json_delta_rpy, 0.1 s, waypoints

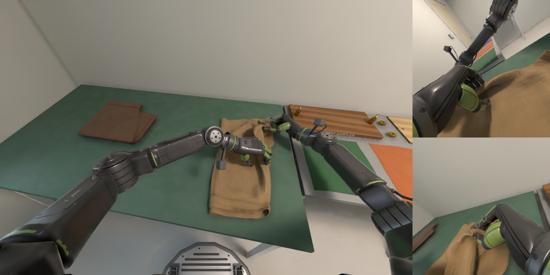R 607 -261 831, 18 93 -32, 98 -14 14, 2, tips 16 26 124, 23 43 123, 6 43 124, -10 43 56, -22 41 51. L 430 -200 798, -1 -44 -90, 4 90 -44, 39, tips 15 -20 125, 21 -75 125, 4 -74 126, -13 -74 121, -28 -77 109. Base. Head 0 48. Camera 101 -2 1309, 67 0 -75, 0 -100 0

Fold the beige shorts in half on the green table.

{"right": {"position": {"x": -0.7, "y": -0.1, "z": 0.0}, "grip": 0.00, "thumb": {"thumb_x": 2.6, "thumb_y": 30.0, "thumb_z": -11.0}, "index": {"index_x": -4.1, "index_y": -10.5, "index_z": -5.3}, "middle": {"middle_x": -1.9, "middle_y": -10.0, "middle_z": -7.2}, "ring": {"ring_x": -0.2, "ring_y": 0.3, "ring_z": -0.1}, "little": {"little_x": 0.6, "little_y": -0.7, "little_z": 0.3}}, "left": {"position": {"x": -7.2, "y": -30.9, "z": -1.6}, "rotation": {"roll": -1.0, "pitch": 0.1, "yaw": 0.8}, "grip": 0.42, "thumb": {"thumb_x": 0.2, "thumb_y": 0.6, "thumb_z": -0.3}, "index": {"index_x": 0.0, "index_y": -0.1, "index_z": 0.0}, "ring": {"ring_x": -0.4, "ring_y": 0.7, "ring_z": 0.6}, "little": {"little_x": 0.6, "little_y": 0.5, "little_z": -0.1}}, "base": {"forward": 0.0, "left": 0.1, "turn_left": 0.0}, "head": {"pan": 0.5, "tilt": -0.1}}
